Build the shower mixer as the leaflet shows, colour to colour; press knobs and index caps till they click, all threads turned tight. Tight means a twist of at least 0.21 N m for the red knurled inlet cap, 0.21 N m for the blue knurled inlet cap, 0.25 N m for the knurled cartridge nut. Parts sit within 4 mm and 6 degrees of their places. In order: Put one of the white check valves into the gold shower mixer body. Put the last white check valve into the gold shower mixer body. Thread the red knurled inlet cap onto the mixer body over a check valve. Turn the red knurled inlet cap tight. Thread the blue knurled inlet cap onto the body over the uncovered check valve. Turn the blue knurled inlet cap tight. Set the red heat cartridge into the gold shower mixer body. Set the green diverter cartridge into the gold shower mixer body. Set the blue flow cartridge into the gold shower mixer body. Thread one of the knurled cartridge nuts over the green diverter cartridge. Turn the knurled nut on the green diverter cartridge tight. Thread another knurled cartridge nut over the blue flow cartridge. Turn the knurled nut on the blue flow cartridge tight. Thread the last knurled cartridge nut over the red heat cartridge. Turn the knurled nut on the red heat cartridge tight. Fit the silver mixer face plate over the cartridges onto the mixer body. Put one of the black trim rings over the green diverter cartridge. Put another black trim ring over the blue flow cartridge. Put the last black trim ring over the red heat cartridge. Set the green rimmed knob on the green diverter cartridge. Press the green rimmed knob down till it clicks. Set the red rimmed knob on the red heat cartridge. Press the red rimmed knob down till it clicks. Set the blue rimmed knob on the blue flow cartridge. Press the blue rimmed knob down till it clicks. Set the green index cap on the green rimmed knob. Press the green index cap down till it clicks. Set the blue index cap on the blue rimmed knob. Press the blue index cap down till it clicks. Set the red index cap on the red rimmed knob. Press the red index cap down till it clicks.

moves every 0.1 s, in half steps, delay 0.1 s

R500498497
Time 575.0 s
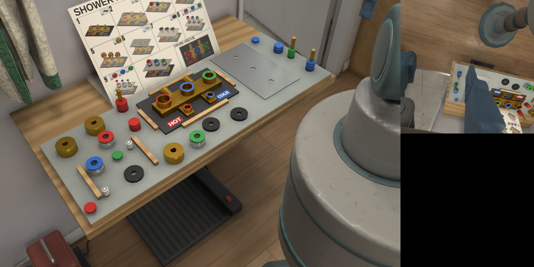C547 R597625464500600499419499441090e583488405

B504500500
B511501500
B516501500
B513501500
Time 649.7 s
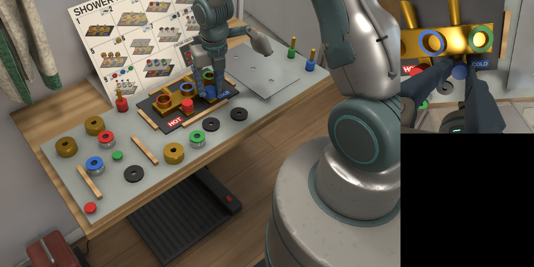C547 R503678457502600500597498524030e531534414

R499498482499616501500
R493498481500624500500
R490498484500626500500
R488498487501626501500
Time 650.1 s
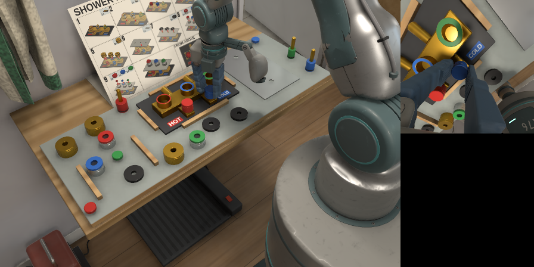C547 R502678454502600499578498437030e530533412

R485498490501626501500
R483498494500626503500
R483498497500626503500
R482498501501626501500
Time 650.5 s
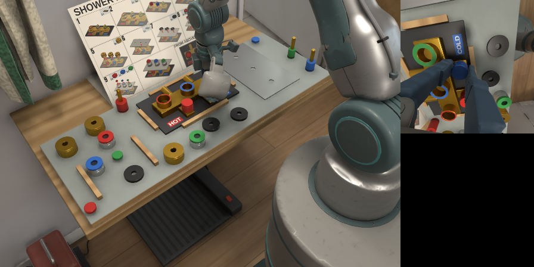C547 R500678452502600498511498401030e529534412

R483498505503626503500
R486498508504624501500
R488498511504624501500
R491498514503626500500
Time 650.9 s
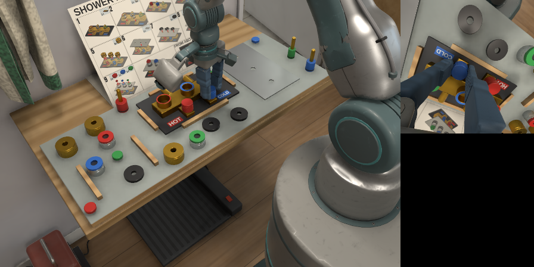C547 R496678453501600498430499429030e527535412

R495498515504626499500
R500498517504626499500
R503498517503624497500
R507498516503624497500
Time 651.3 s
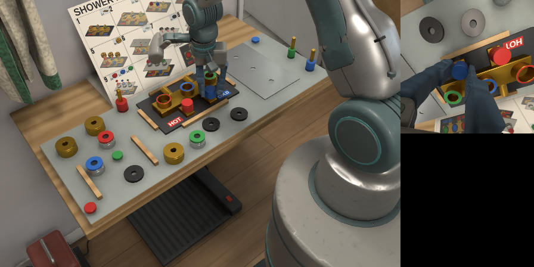C547 R495679457500600498401500510030e527536413

R511498514503626497500
R514498512501626496500
R517498509501626496500
R518498505500624497500
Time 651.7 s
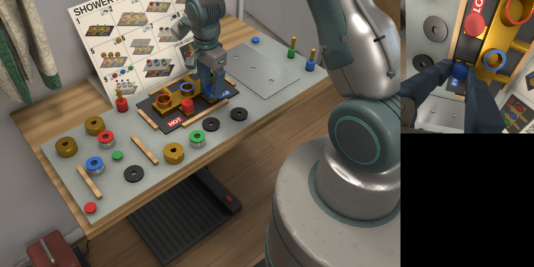C547 R497679459500600499445500584031e528536415

R520498500500624497500
R518498496500624497500
R519498493499624499500
R516498490499608499500
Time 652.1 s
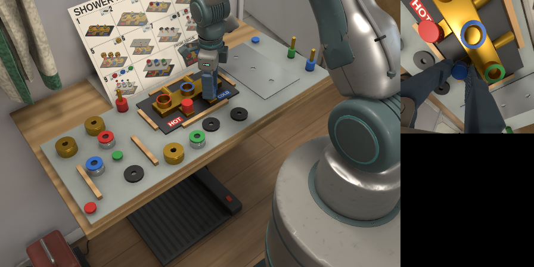C547 R501679460500600500540500592030e530535415

R512498489499588499500
R507498493499550499500
R504498496499520499500
hold
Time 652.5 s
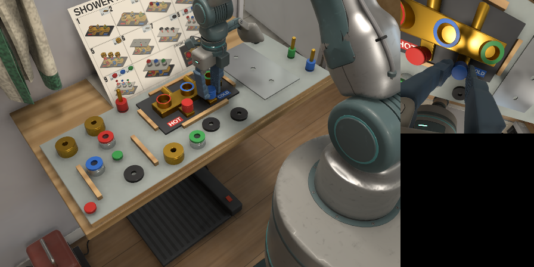C547 R502679459501600500573499568030e531535414

hold
R503498500499492499510
R503498503499478499505
R498498507499440499500
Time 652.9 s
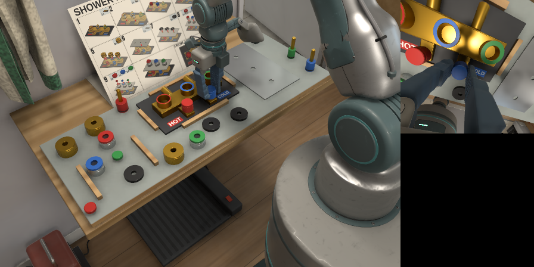C547 R502679459501600500572499570030e530535415

R491496508500402500500
R484496507500382500500
R483498503500378500500
R483498500499378501500
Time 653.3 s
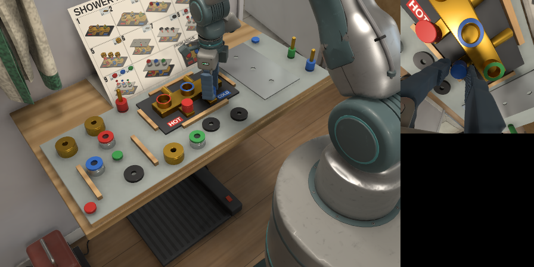C547 R500679460502600500512500599036e530536415

R482498495499378501500
R483498491499380501500
R485498487500380500500
R488498484501380501500
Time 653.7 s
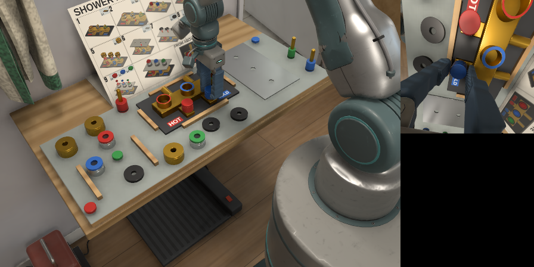C547 R496679460501600499433502574036e528537415

R492496483500378503500
R496498482499378501500
R499498482497380500500
R503498480500380500500
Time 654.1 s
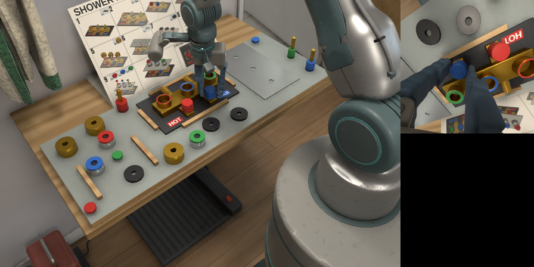C547 R495679456501600499401501487036e527536413

R506496480499380501500
R510496482499378501500
R512498486500378500500
R517498489500380500500
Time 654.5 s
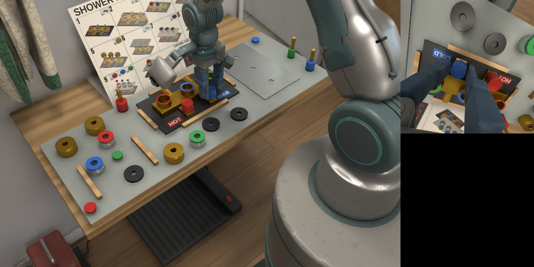C547 R496679453500600500445500416036e527534411

R519498490499380499500
R521498496499380499500
R520498498499378499500
R520498503500378500500
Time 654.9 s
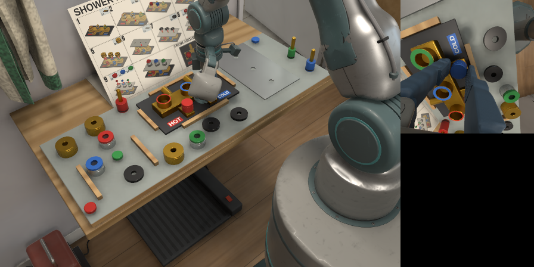C547 R500679452501600499516499401036e529533411

R518498507500378500500
R515498510500380500500
R512496513499380499500
R508496514500378500500
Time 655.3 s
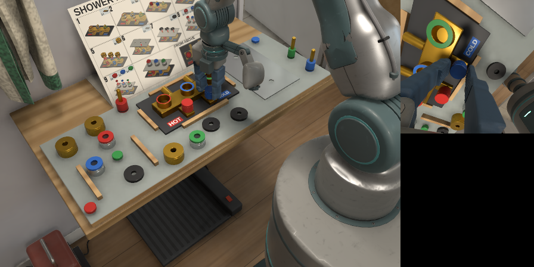C547 R503679454501600499590499457036e531533413

R505498517500382500500
R503498514500396500500
R498498510501416499485
R497498506501450499500
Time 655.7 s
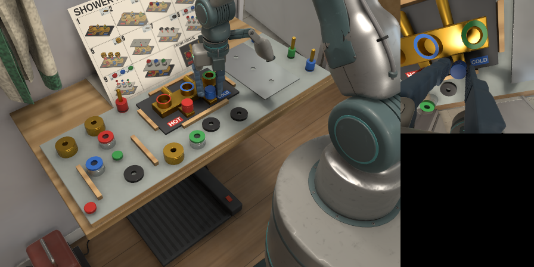C547 R504678457501600498597499523036e531534414

hold
hold
R501498499501506501500
R503498494501534501500
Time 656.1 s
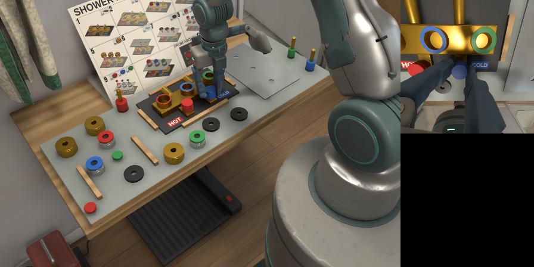C547 R503679457502600499593499537031e531534414

R502498490501566501500
R500498486501596501500
R497498483500614500500
R495498483499624501500
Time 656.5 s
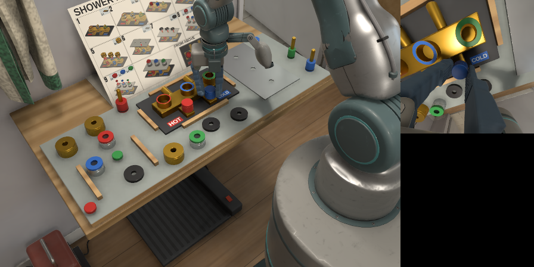C547 R503679455502600500599498488031e531534413

R490498484500626503500
R488498487500626503500
R485498490501626501500
R485498493501626501500
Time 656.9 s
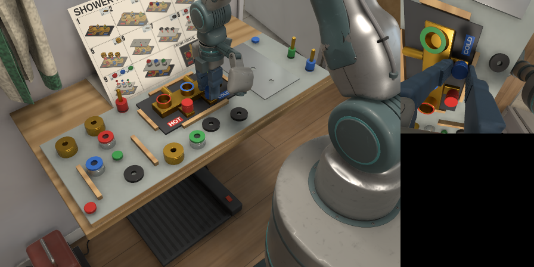C547 R501679453502600499543498410031e529534412

R483498497501626501500
R484498501503626503500
R486498505503626503500
R487498507504624501500
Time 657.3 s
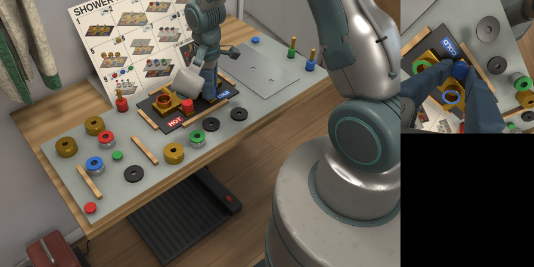C547 R498679453501600498467498406031e528534412

R488498511503624500500
R493498513503626500500
R495498515504626499500
R500498514504626499500
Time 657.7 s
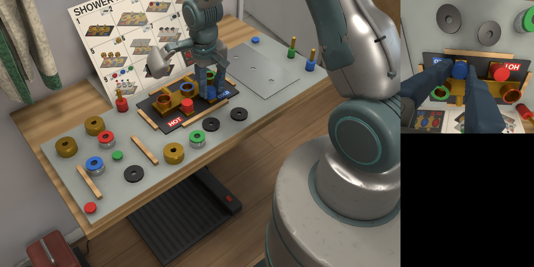C547 R495679456500600498403499477031e527536413

R504498516503626497500
R507498513503624497500
R511498512501624496500
R514498509500626497500
